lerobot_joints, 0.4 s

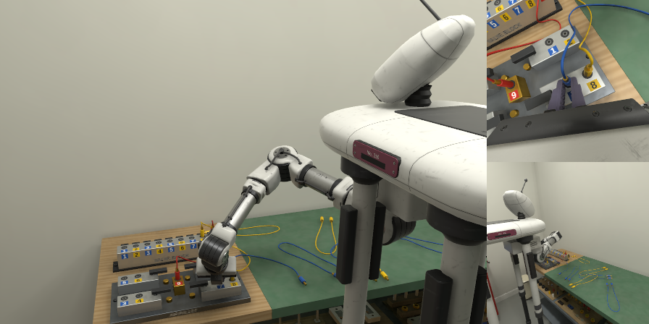R joints -21 104 -113 115 73 -99 150, 505 387 74, 63 -16 -76, -25 -97 0, 13. Torso joints 667. Base. Camera -588 590 774, 93 -24 -29, -26 -96 -2
{"j1.pos": -21.2, "j2.pos": 103.8, "j3.pos": -112.6, "j4.pos": 114.7, "j5.pos": 72.7, "j6.pos": -98.6, "j7.pos": 150.1, "grip.pos": 11, "t1.pos": 667.2, "forward.pos": 0.0, "left.pos": 0.0, "turn_left.pos": 0.0}

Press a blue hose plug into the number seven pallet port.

{"j1.pos": -21.2, "j2.pos": 103.8, "j3.pos": -112.5, "j4.pos": 114.7, "j5.pos": 72.9, "j6.pos": -98.7, "j7.pos": 150.1, "grip.pos": 23, "t1.pos": 667.5, "forward.pos": 0.1, "left.pos": 0.0, "turn_left.pos": 0.0}
